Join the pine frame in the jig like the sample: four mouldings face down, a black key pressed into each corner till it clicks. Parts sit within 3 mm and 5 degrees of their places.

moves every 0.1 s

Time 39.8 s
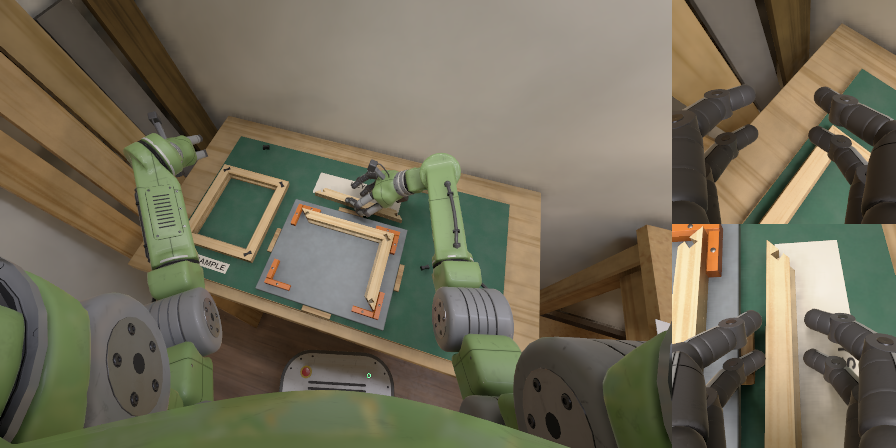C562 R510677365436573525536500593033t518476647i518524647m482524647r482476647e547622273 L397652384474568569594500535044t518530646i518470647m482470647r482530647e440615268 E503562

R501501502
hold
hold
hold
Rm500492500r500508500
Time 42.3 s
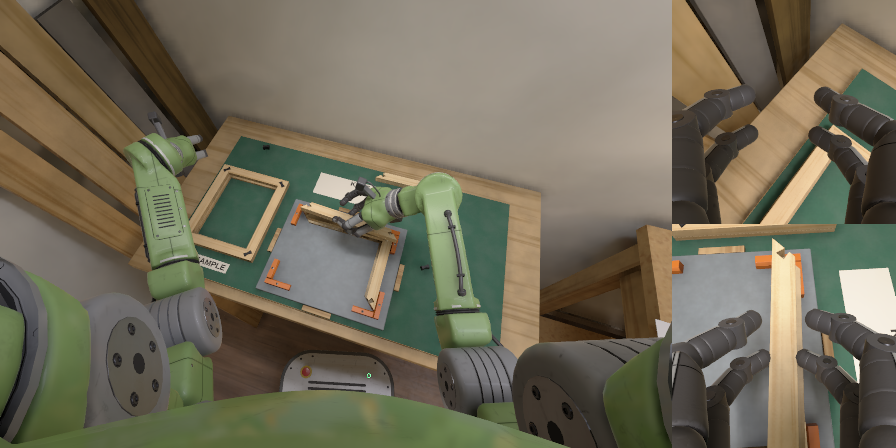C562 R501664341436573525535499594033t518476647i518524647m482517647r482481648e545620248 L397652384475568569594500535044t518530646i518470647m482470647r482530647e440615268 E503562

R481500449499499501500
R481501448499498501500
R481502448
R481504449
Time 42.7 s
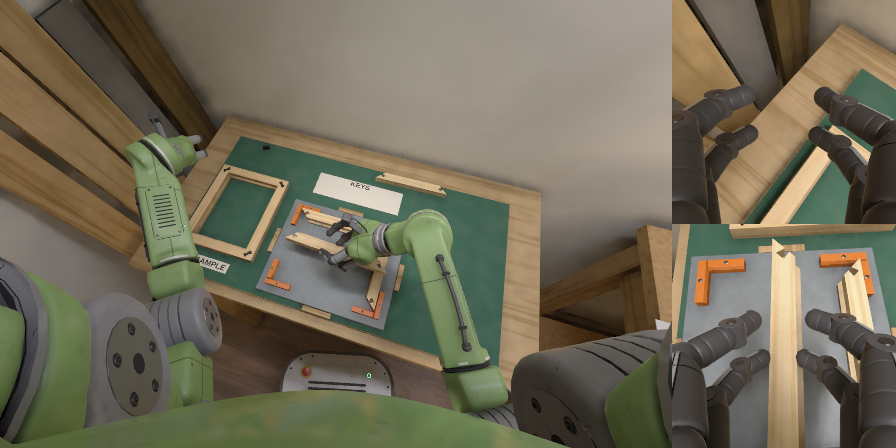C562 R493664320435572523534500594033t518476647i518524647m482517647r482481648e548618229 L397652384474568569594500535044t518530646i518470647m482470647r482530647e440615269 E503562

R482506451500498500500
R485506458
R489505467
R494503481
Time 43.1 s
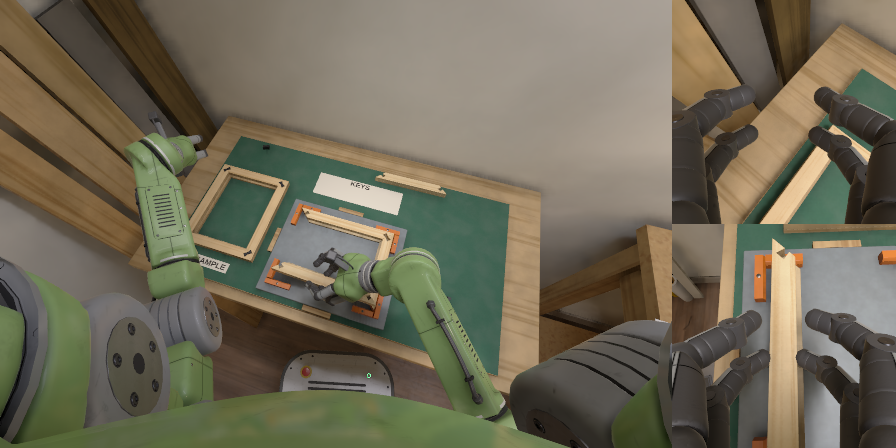C562 R486667303435573523532499595033t518476647i518524647m482517647r482481648e556619218 L397652384474568569594500535044t518530646i518470647m482470647r482530647e440615269 E503562

hold
hold
hold
hold
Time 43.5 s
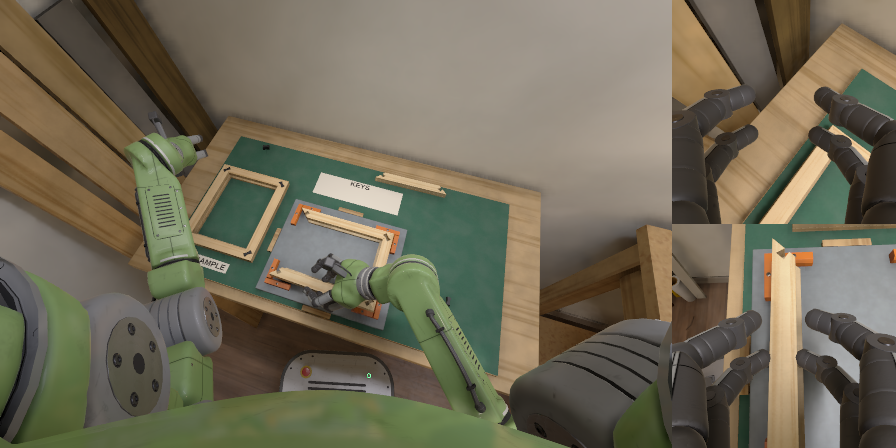C562 R486667301435572522532500595033t518476647i518524647m482517647r482481648e557619217 L397652384474568569594500535044t518530646i518470647m482470647r482530647e440615269 E503562

hold
R500500499
hold
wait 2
R501506501499498502500e495509502 Le500499500
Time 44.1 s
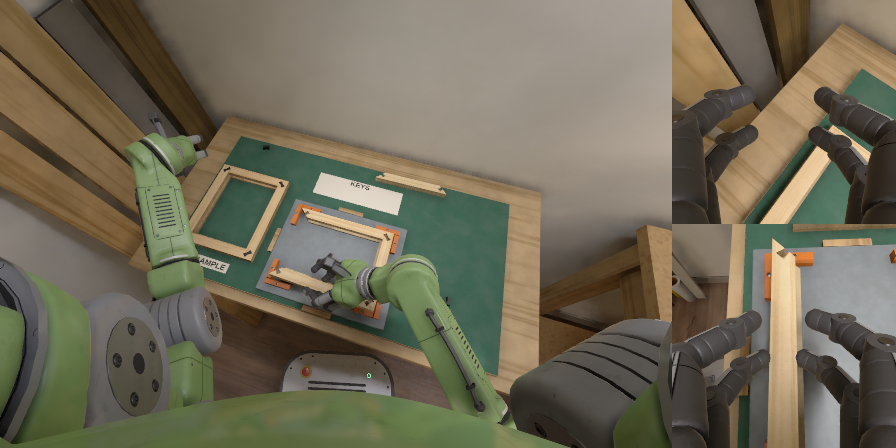C562 R485667301435572522532500595033t518476647i518524647m482517647r482481648e557619217 L397652384474568569594500535044t518530646i518470647m482470647r482530647e440615269 E503562

R502512502499497502500
R502513502499498501500
R501509500
R501507500
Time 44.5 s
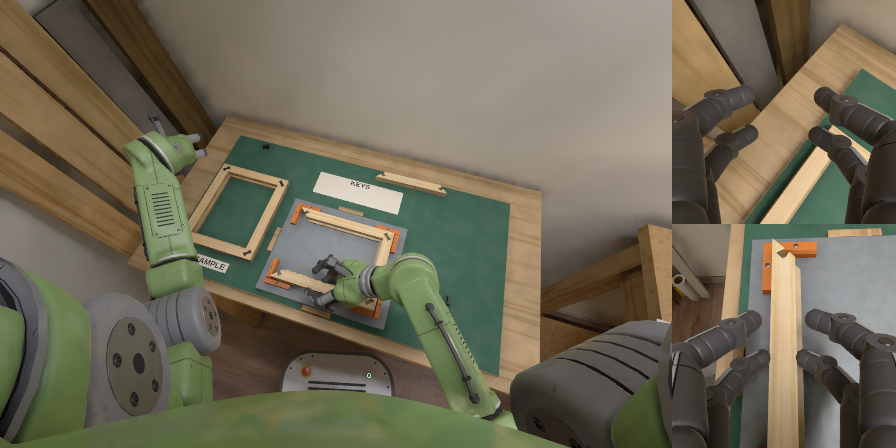C562 R486671302433572519529502596033t518476647i518524647m482517647r482481648e555622218 L397652384474568569594500535044t518530646i518470647m482470647r482530647e440614269 E503562

R502506501
R502505500
R501505499
R500504499
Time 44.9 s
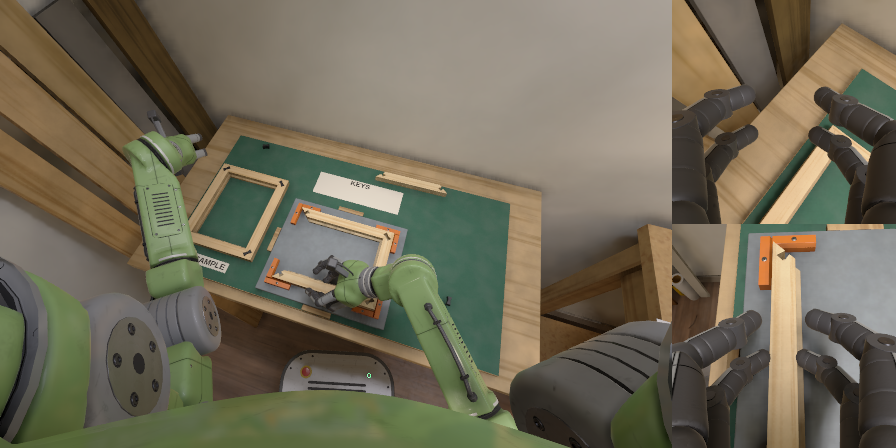C562 R486674303433572519529502596033t518476647i518524647m482517647r482481648e555622218 L397652384474568569594500535044t518530646i518470647m482470647r482530647e440614269 E503562

R500503499
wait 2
Rm500499500r500502499
R501499499m500499500r500501500
R501498499t500499500i500501500m500501500r500499500e499505500 Le500499500
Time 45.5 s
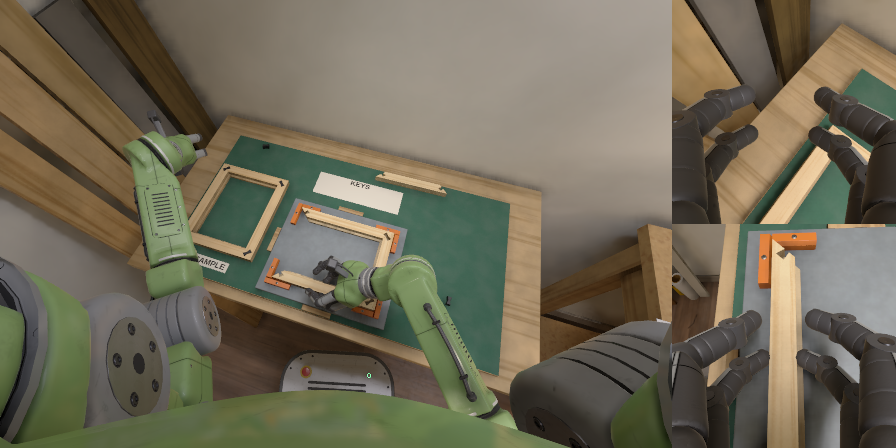C562 R486674303433572519529501596033t518476647i518524647m482517647r482480648e555622218 L397652384474568569594500535044t518530646i518470647m482470647r482530647e440614269 E503562

R500498499t500498500i500502500m500501500r500499500e500507500 Le500498500
R500496500t500497500i500503500m500502500r500498500
R501492499t500496500i500504500m500503500r500497500
R502481501t500493500i500508500m500512500r500489499
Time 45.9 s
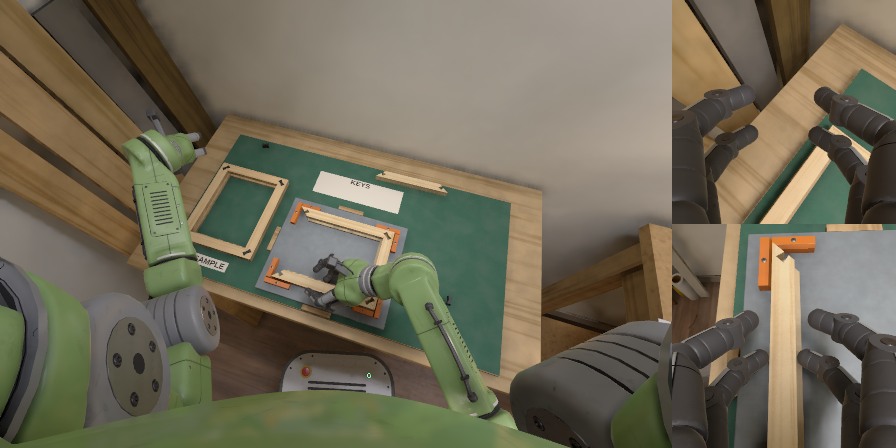C562 R486671303433572520529501596039t518473647i518527647m482519647r482478648e555623218 L397651384474568569594500535044t518530646i518470647m482470647r482530647e440613269 E503562

R504472506t500495500i500506500
R511475523t500498500i500502500r500492499
R520486538499500501500
R526495548r500499500
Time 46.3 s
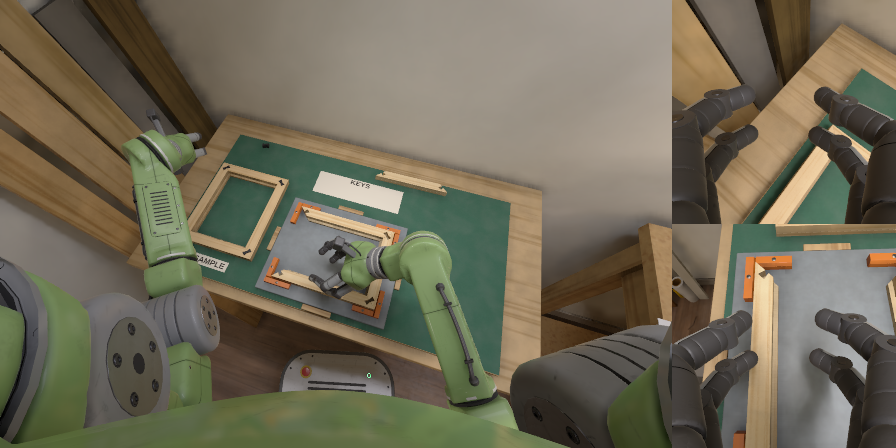C562 R491663311433571519529502596048t518468647i518532647m482530647r482469647e550623225 L397650384474568569594500535044t518530646i518470647m482470647r482530647e440613269 E503562

R528498550
R529500549r500501500
R531499547501500500500
R532499546
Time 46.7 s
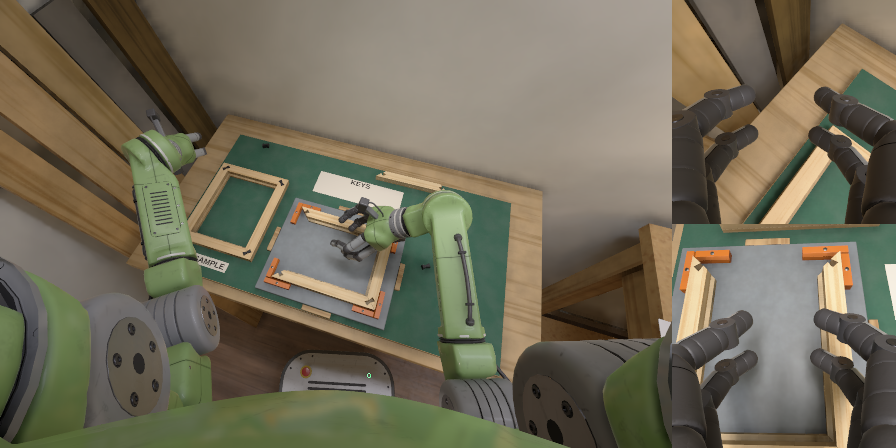C562 R502662331432571518529503596047t518469647i518531647m482530647r482469647e546624243 L397651384475568569594500535044t518530646i518470647m482470647r482530647e440613268 E503562

R533499545501501501500
R534500544
R536500543
R537500542501500500500
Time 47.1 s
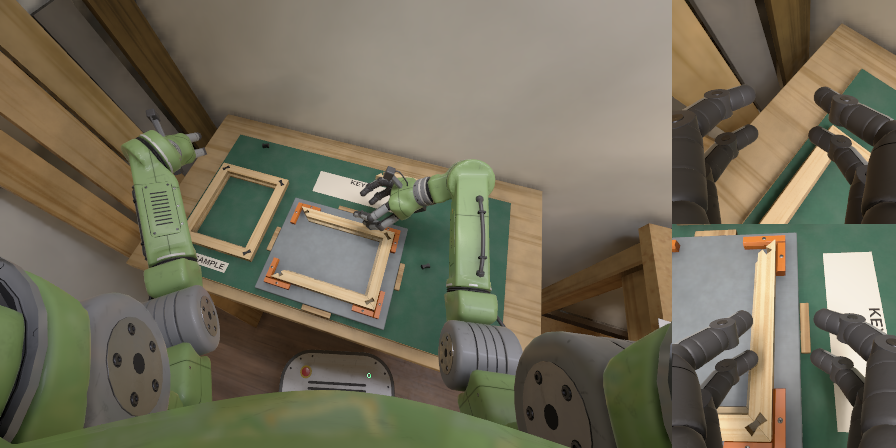C562 R516662350431569519529503596047t518469647i518531647m482530647r482469647e548623262 L397651384475568569594500535044t518530646i518470647m482470647r482530647e440613268 E503562

R538501541
R539503539502501500500
R541504538502501501500
R542506536502501501500
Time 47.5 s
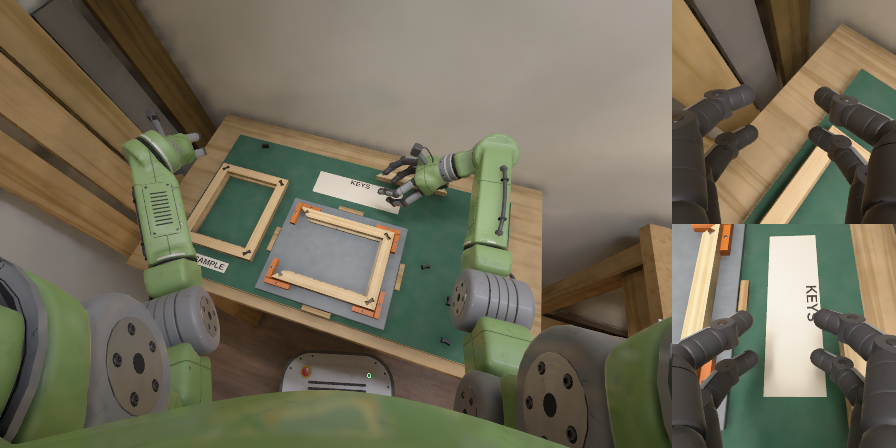C562 R532664367429568520529502596047t518469647i518531647m482530647r482469647e556619280 L397651384475568569594500535044t518530646i518470647m482470647r482530647e440613268 E503562

R541507534502501500500
R535507528
R528506522502501500500
R515503512
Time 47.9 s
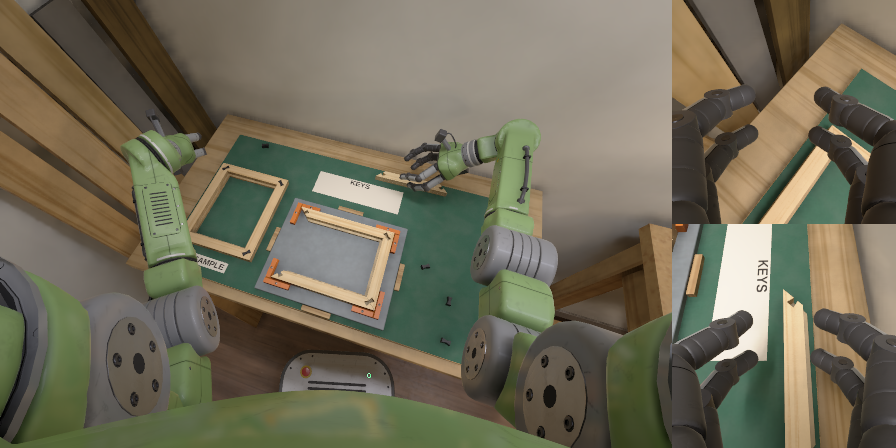C562 R547666379428566521529501596047t518469647i518531647m482530647r482469647e564613294 L397651384474568569594500535044t518530646i518470647m482470647r482530647e439613268 E503562

R505501503
hold
hold
hold
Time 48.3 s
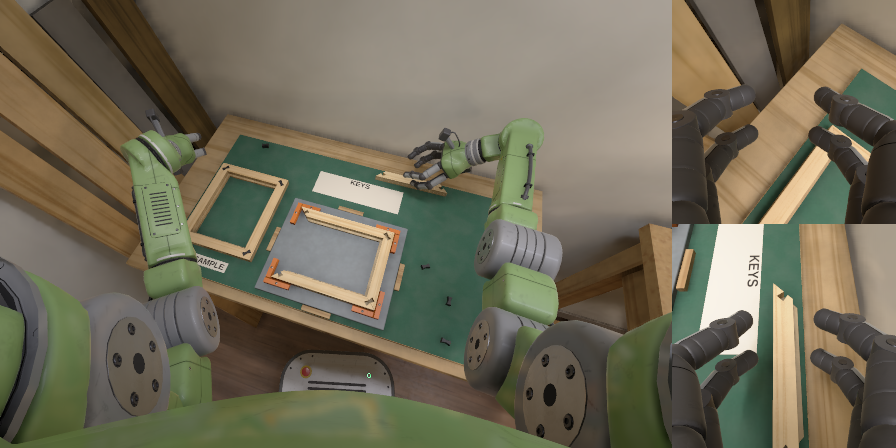C562 R548667380429567522529500596047t518469647i518531647m482530647r482469647e565613295 L397650384474568569594500535044t518530646i518470647m482470647r482530647e440613268 E503562

hold
R499507499499500499500t500502499i500498499m500498499r500502499
R498514499t500507498i500491498m500490498r500510498
R498518498t500503500i500498500m500497500r500502500
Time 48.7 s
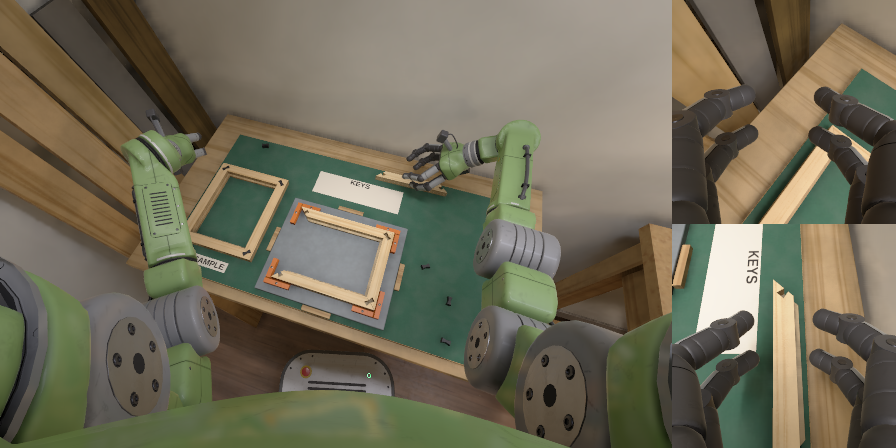C562 R548670380429567521529501596042t518471646i518529646m482528646r482471646e565613295 L397651384474568569594500535044t518530646i518470647m482470647r482530647e439613268 E503562

R500515499t500505499i500494499m500493499r500506499
R500512499t500499501i500502501m500503501r500498501
R500508499i500501501 L500499499
hold
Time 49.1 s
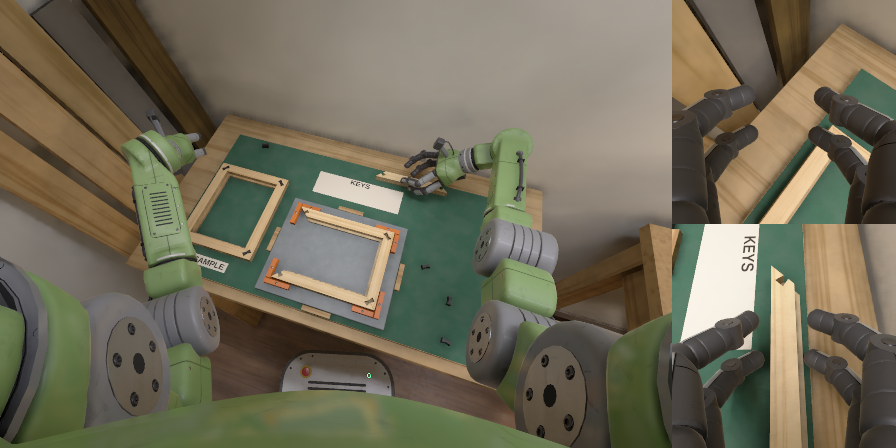C562 R548675380429567521529501596038t518473646i518527646m482526646r482474646e565614296 L397651384474568569594500535044t518530646i518470647m482470647r482530647e440613268 E503562

hold
R500499499
hold
Rm500491500r500509500
hold
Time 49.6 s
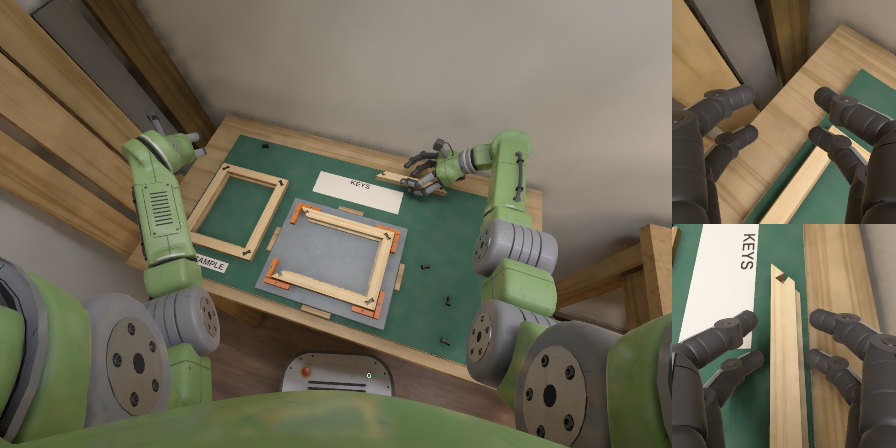C562 R548675380429567521529500596039t518473647i518528647m482524647r482476647e565614296 L397651384474568569594500535044t518530646i518470647m482470647r482530647e440613268 E503562

Rm500491500r500509500
Rm500494500r500505500
Rr500503500
Rm500494499r500506499
Rm500492498r500508498
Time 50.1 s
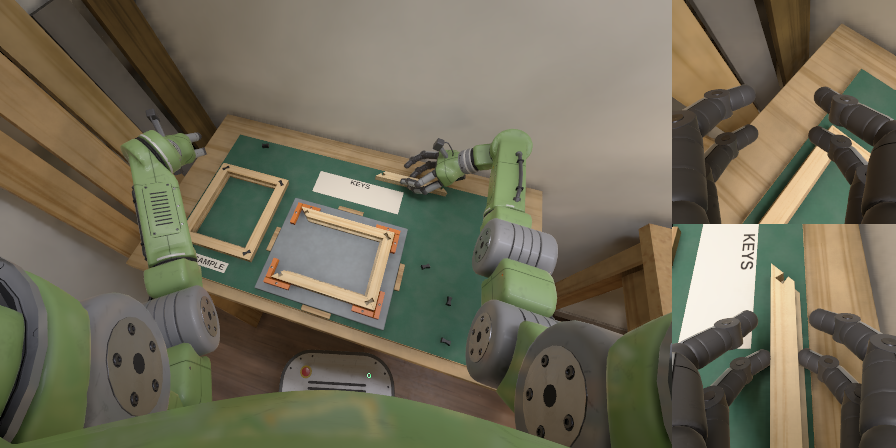C562 R548675380429567522530500596039t518473647i518528647m482519647r482481647e565614296 L397651384474568569594500535044t518530646i518470647m482470647r482530647e440613268 E503562

Rm500490497r500510497
Rm500488496r500512497
Rm500486495r500513496
Rr500513495
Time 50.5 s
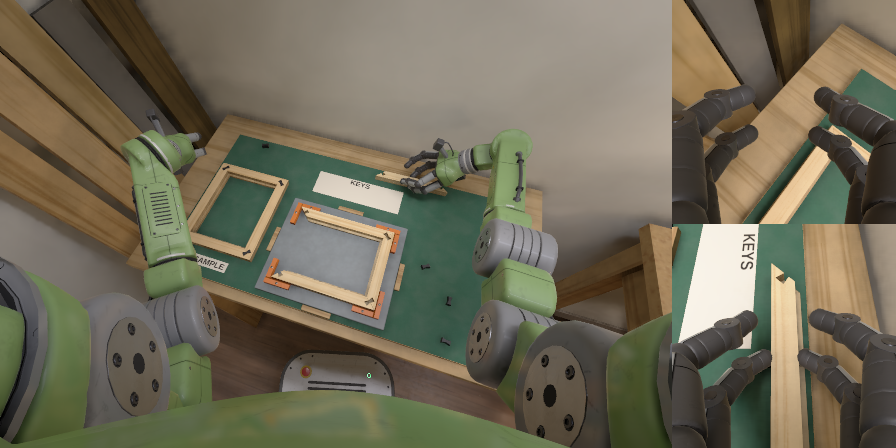C562 R548675380429567522530500596039t518473647i518528647m482518647r482483647e565614296 L397651384474568569594500535044t518530646i518470647m482470647r482530647e440613268 E503562

hold
hold
R500485498
R498471498
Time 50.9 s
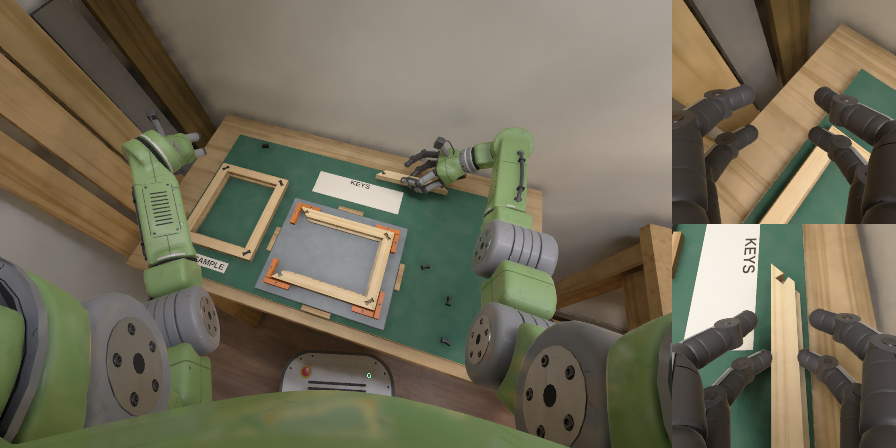C562 R548672380429567522530500595039t518473647i518528647m482518647r482483647e565614295 L397651384474568569594500535044t518530646i518470647m482470647r482530647e439613268 E503562

R485465496501505499500
R469471491500510500500
R455482487500514500500
R448492487500516500500
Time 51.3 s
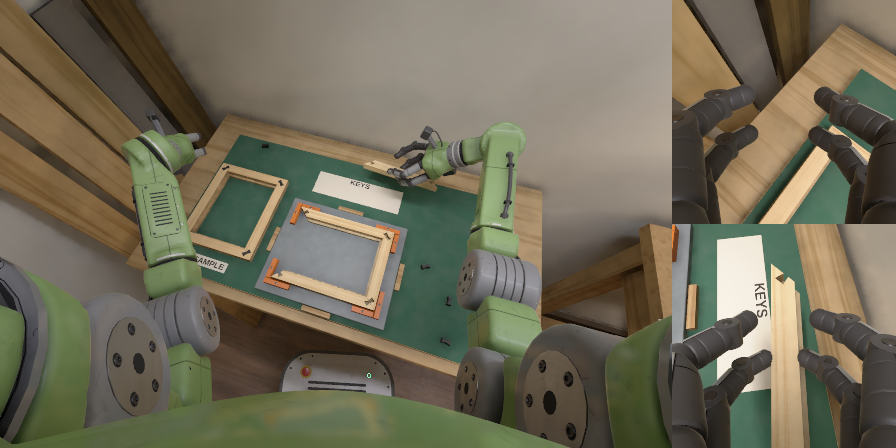C562 R535662377434568532544500590039t518473647i518528647m482518647r482483647e557617284 L397650384474568569594500535044t518530646i518470647m482470647r482530647e439613268 E503562

R445499486500517501500
R445500486501518501500
R446500486501518501500
R447499486500518501500
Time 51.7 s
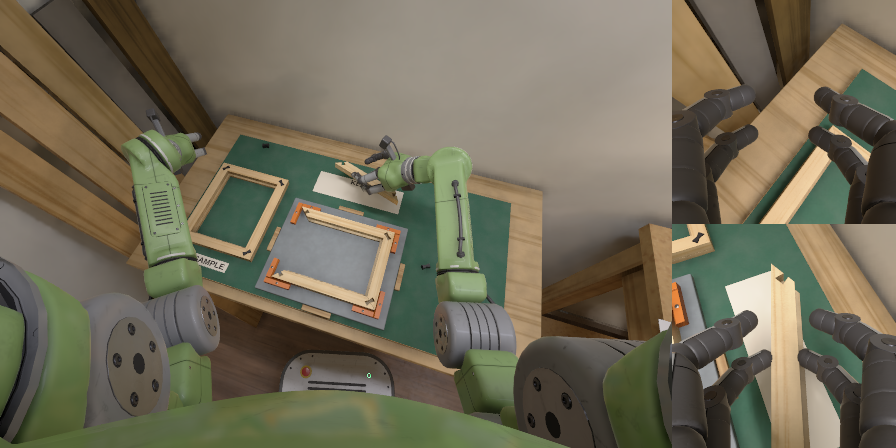C562 R512662373445568548565500576039t518473647i518528647m482518647r482483647e547623267 L397651384474568569594500535044t518530646i518470647m482470647r482530647e440613268 E503562

R447499486500518500500
R446499486501518500500
R446500486501518500500e489504484
R447500486500518501500e489502492
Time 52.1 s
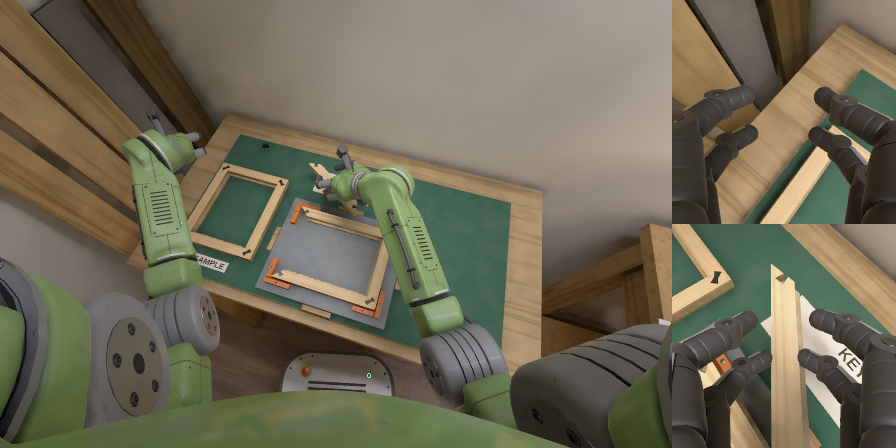C562 R491662368459568561582499557039t518473647i518528647m482518647r482483647e542624257 L397650384474568569594500535044t518530646i518470647m482470647r482530647e440612268 E503562

R446499487500518501500e486500499
R446499487501518500500e481497506
R447499486501518500500e476497510
R449499486500517500500e470497513 Le500500500
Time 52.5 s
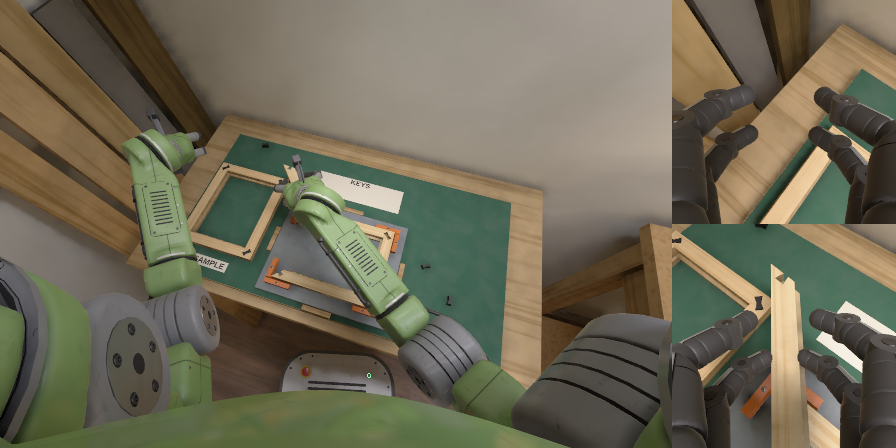C562 R469662363476568569594499534039t518473647i518528647m482518647r482483647e534624259 L397650384474568569594500535044t518530646i518470647m482470647r482530647e440612268 E503562

R456498488500515501500
R466498491500512501500
R481499494500507500500
hold
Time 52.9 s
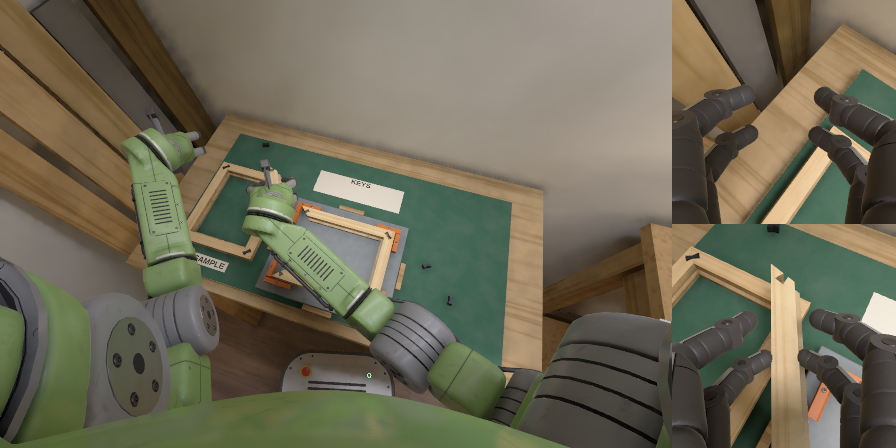C562 R457661360486568572598499520039t518473647i518528647m482518647r482483647e524622263 L398650384475568569594500535044t518530646i518470647m482470647r482530647e440612268 E503562

hold
hold
hold
hold
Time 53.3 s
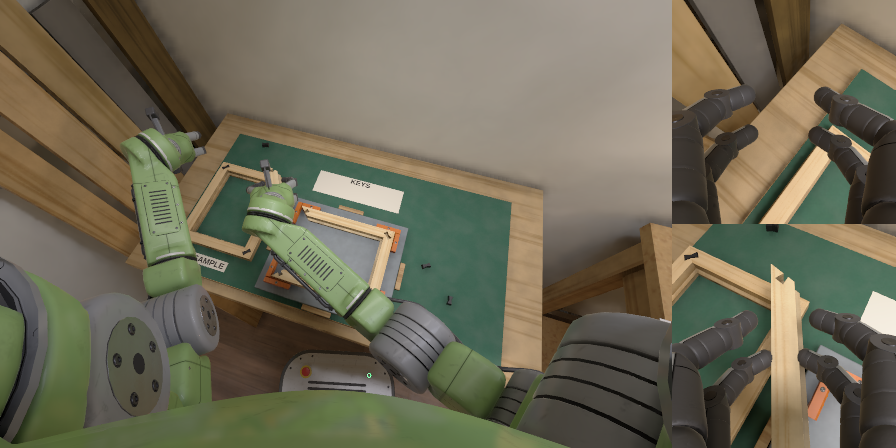C562 R457661360486568572598499521039t518473647i518528647m482518647r482483647e523622263 L397650384474568569594500535044t518530646i518470647m482470647r482530647e440612268 E503562

B498502497
B492508487
B484518473
B475529458
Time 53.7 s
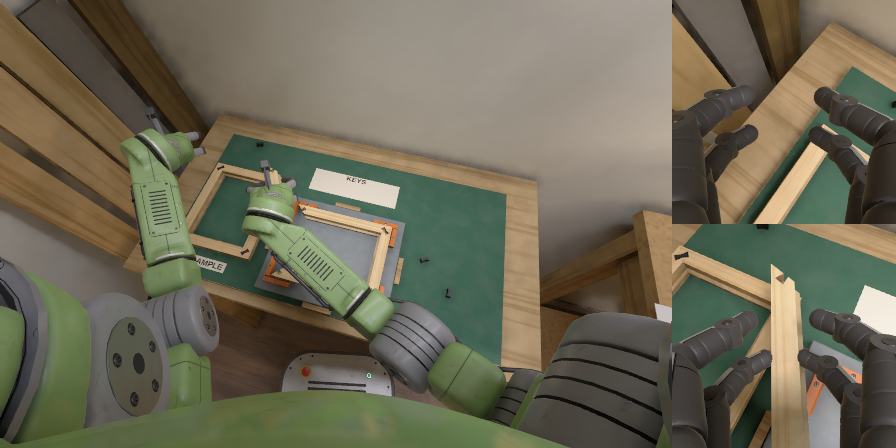C562 R456662359485568572598499521039t518473647i518528647m482518647r482483647e523621263 L397650383474568569594501535044t518530646i518470647m482470647r482530647e439612267 E503562

R497497495501500500500 B468538446
B463544437
B459549430
B457552426
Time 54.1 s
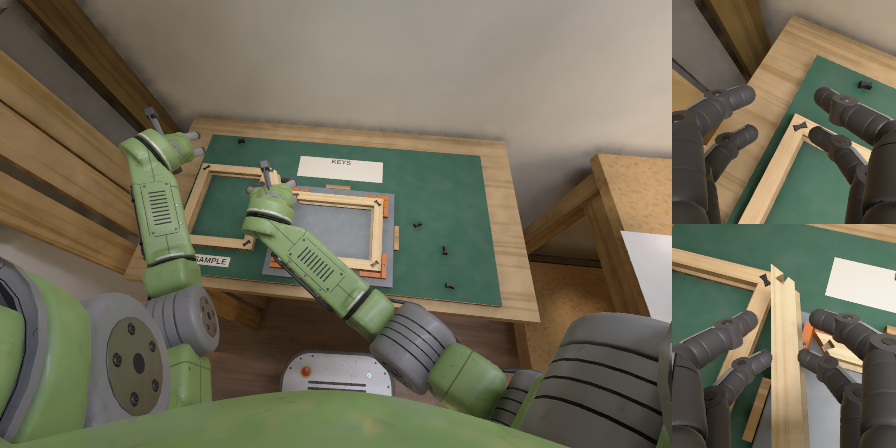C562 R457661360485567573598499521039t518473647i518528647m482518647r482483647e525622267 L397649384474568569594500535044t518530646i518470647m482470647r482530647e441612269 E503562

B457552425
B459550428
B463545434
B467539443
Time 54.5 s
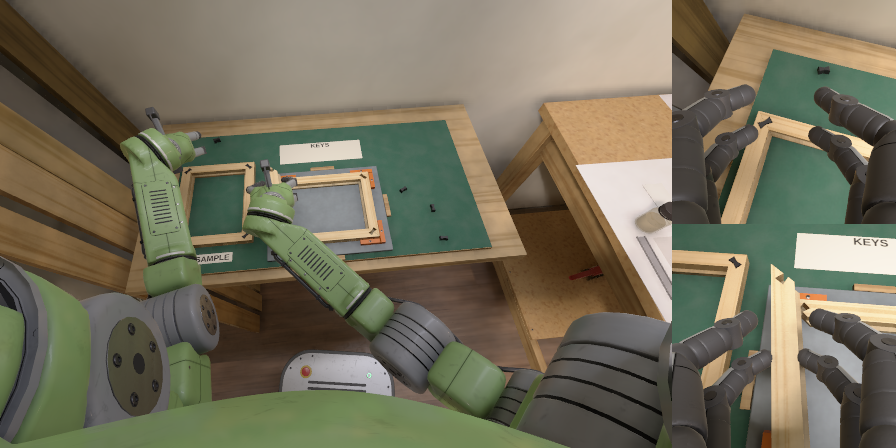C562 R457661361485567572598499521039t518473647i518528647m482518647r482483647e526622266 L398650385475568569594500535044t518530646i518470647m482470647r482530647e442612270 E503562

B473531454
B480522467
R503500501 B490512482
hold
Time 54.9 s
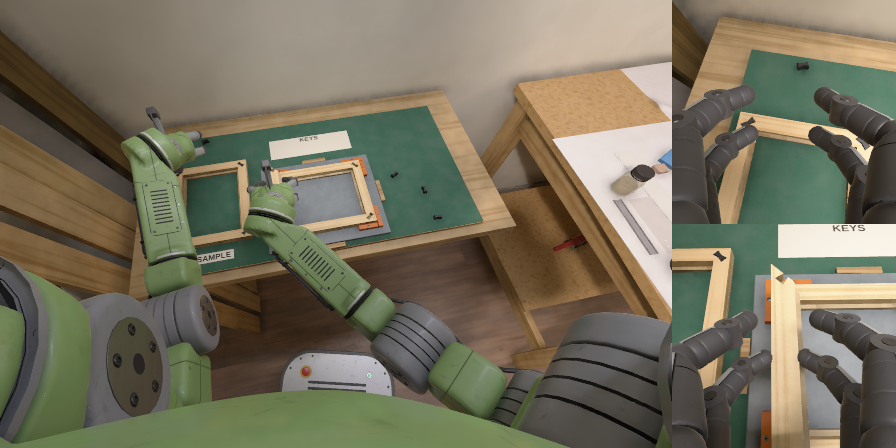C562 R458661361485567573598499521039t518473647i518528647m482518647r482483647e526622265 L398649385475568569594500535044t518530646i518470647m482470647r482530647e442612270 E503562

hold
hold
hold
hold
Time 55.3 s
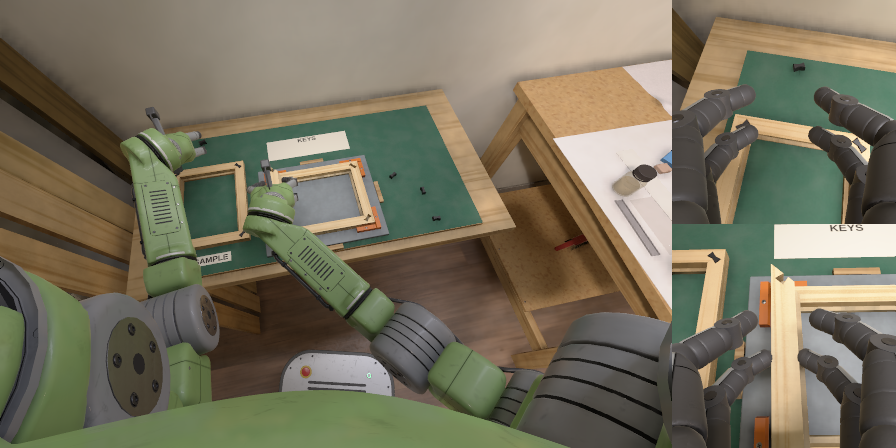C562 R457661360485568572598499521039t518473647i518528647m482518647r482483647e523622262 L397650384474568569594500535044t518530646i518470647m482470647r482530647e439612267 E503562

hold
R498504497 L500499498
R498511498501501500500
R497515498
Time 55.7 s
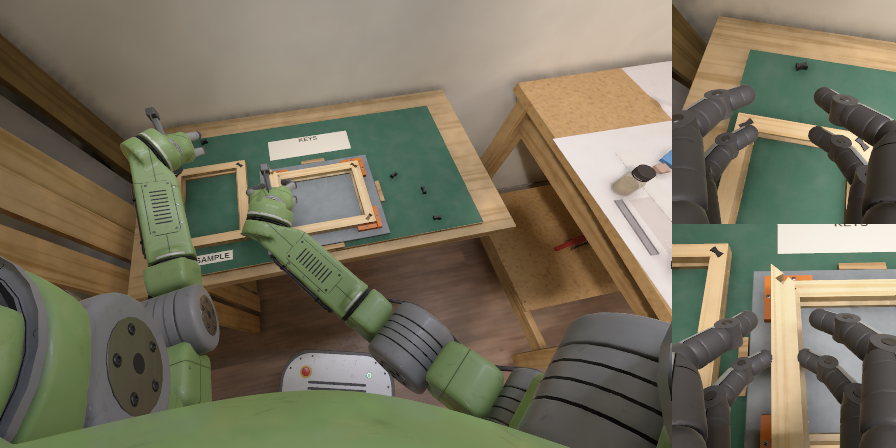C562 R456664360486567573598499520039t518473647i518528647m482518647r482483647e524622263 L398650384475568569594500535044t518530646i518470647m482470647r482530647e440612269 E503562

R497514498501501500500
R498512497
R500509498
R501506499
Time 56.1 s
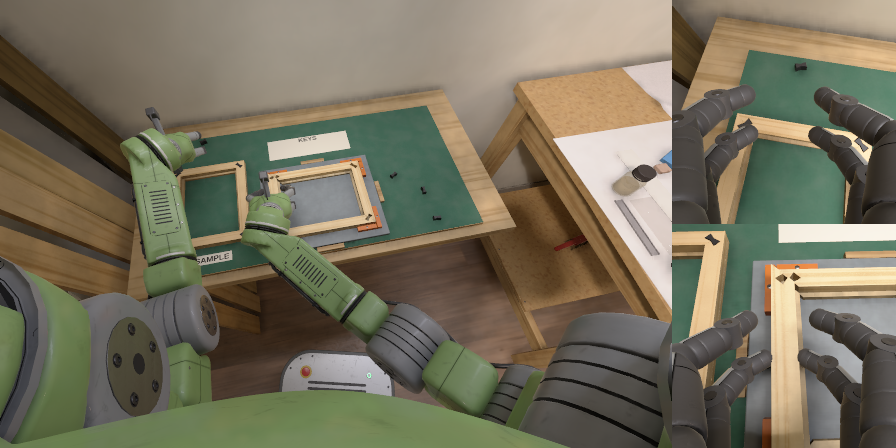C562 R455669359487567573598498519039t518473647i518528647m482518647r482483647e523623263 L398650384475568569594500535044t518530646i518470647m482470647r482530647e440612268 E503562

R503505499
R503505499
R503506499m500497499r500501500
R502506499m500495498r500502500
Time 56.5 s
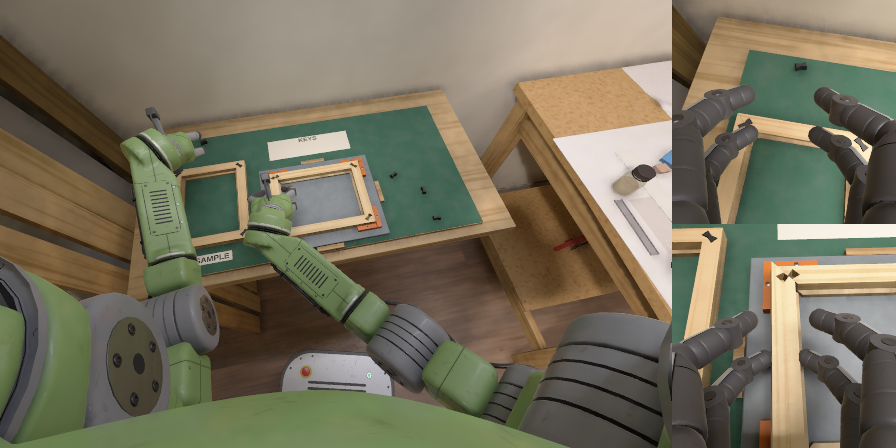C562 R456671359486566574598499519039t518473647i518528647m482519647r482482647e523624263 L398650384475568569594500535044t518530646i518470647m482470647r482530647e440612269 E503562

R501506499m500493498
Rm500491497r500505499
Rm500489496r500508498
Rm500487495r500510497
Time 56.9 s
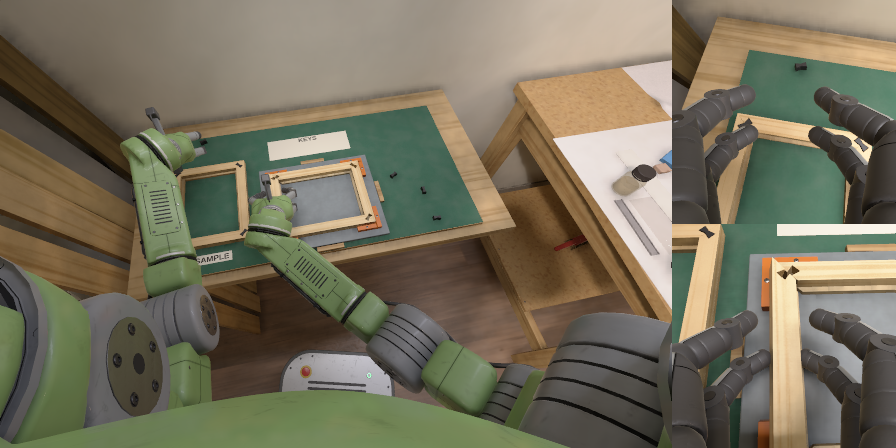C562 R456672359487567573598499519039t518473647i518528647m482518647r482481647e523624263 L397650384475568569594500535044t518530646i518470647m482470647r482530647e440612269 E503562

hold
R501499499
R501494499
R501489499m500497500r500504499
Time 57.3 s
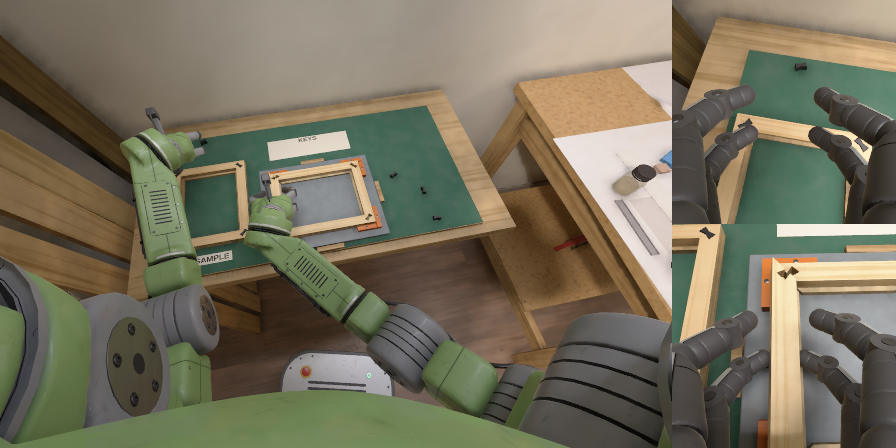C562 R456671359487567573598499519039t518473647i518528647m482518646r482481648e523624263 L397650384475568569594500535044t518530646i518470647m482470647r482530647e440612268 E503562

R501484499m500496500r500507497
R501484499m500495500r500509496
R501490499m500492499r500511496
R501496499500501500500m500489497r500511496
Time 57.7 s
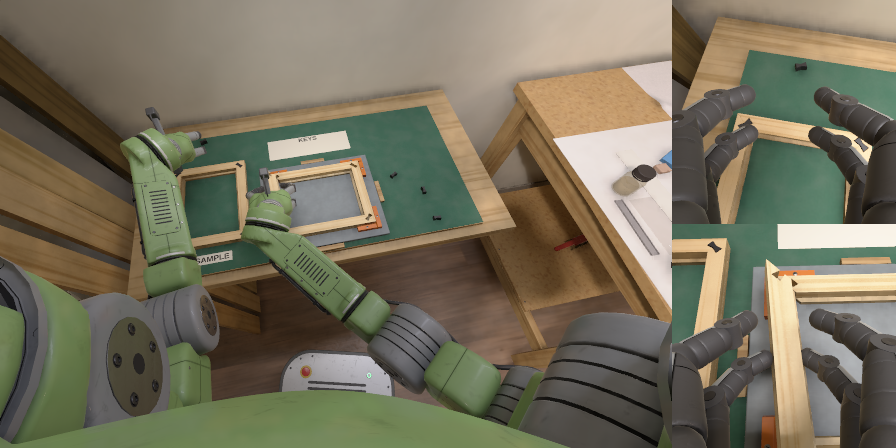C562 R456666359487567573598499519039t518473647i518528647m482520648r482483646e523623263 L398650384475568569594500535044t518530646i518470647m482470647r482530647e440612268 E503562

Rm500486495r500512496
hold
hold
Rm500497498r500501500
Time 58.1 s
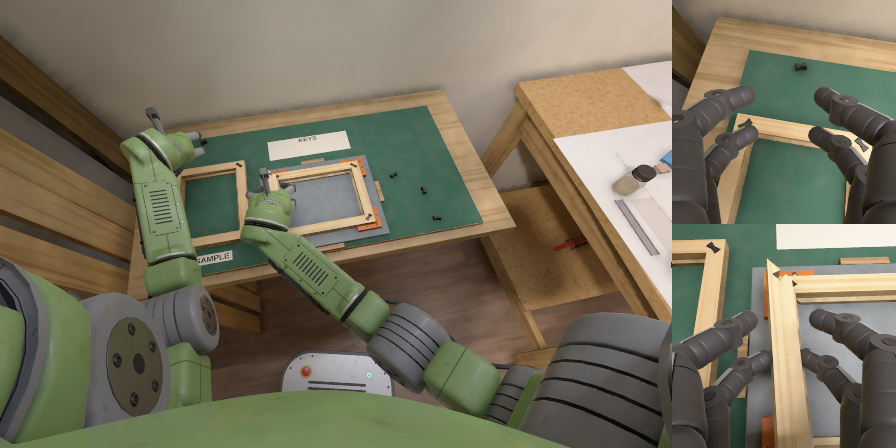C562 R456666359487567573598498518039t518473647i518528647m482519648r482483646e523623263 L398650384475568569594500535044t518530646i518470647m482470647r482530647e440612268 E503562

Rm500495497r500502500
R502499499m500494497r500504500
Rm500492496r500506499
Rm500490497r500509498
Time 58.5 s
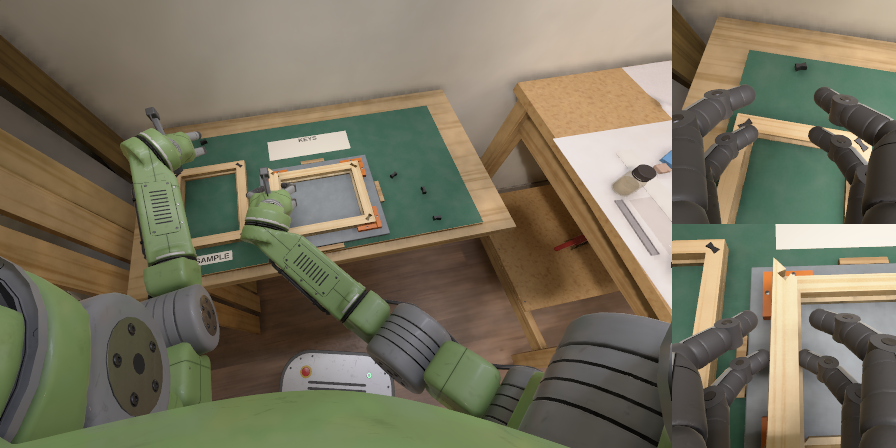C562 R456666359487567573598499518039t518473647i518528647m482518646r482481648e523623263 L398650384475568569594500535044t518530646i518470647m482470647r482530647e440612268 E503562

Rm500489497r500512496
hold
R501502499500498497500
R499507501500496491500
